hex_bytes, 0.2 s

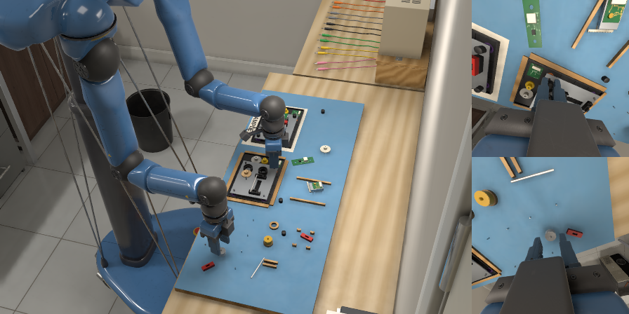R -133 1335 1023, 0 100 0, -54 0 -84, 36. L 32 1337 1341, 0 100 0, -4 0 -100, 12. Base. Camera 1400, -5 70 72, 100 7 0

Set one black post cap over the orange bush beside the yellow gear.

80F8048398008008009E37F87E58057ED813800FF5800800800
